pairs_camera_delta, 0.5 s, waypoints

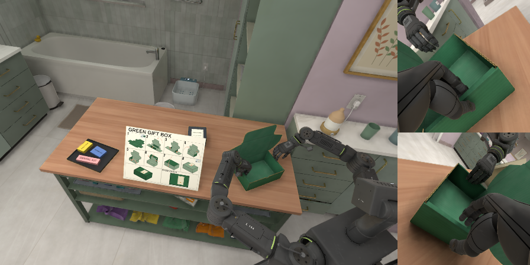R 476 149 1290, -16 72 67, -94 11 -34, 34, tips 13 16 104, 18 63 105, 3 63 105, -10 63 102, -23 65 92. L 252 232 1227, -1 70 71, -94 23 -24, 4, tips 12 -25 105, 17 -41 105, 3 -41 104, -11 -40 103, -24 -40 91. Base. Camera 1074, 8 -71 -70

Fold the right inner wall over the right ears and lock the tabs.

R: position x=+3 y=+12 z=+15 thumb thumb_x=+0 thumb_y=+0 thumb_z=+0 index index_x=+0 index_y=+0 index_z=+0 middle middle_x=+0 middle_y=+0 middle_z=+0 ring ring_x=+0 ring_y=+0 ring_z=+0 | L: position x=-2 y=-12 z=-14 rotation rx=+0.7 ry=-2.2 rz=-2.8 grip=+7 thumb thumb_x=+0 thumb_y=+4 thumb_z=-1 index index_x=+0 index_y=-4 index_z=+0 middle middle_x=+0 middle_y=-4 middle_z=+0 ring ring_x=+0 ring_y=-5 ring_z=+0 little little_x=+0 little_y=-4 little_z=+0 | base forward=+0 left=+0 turn_left=+0.0
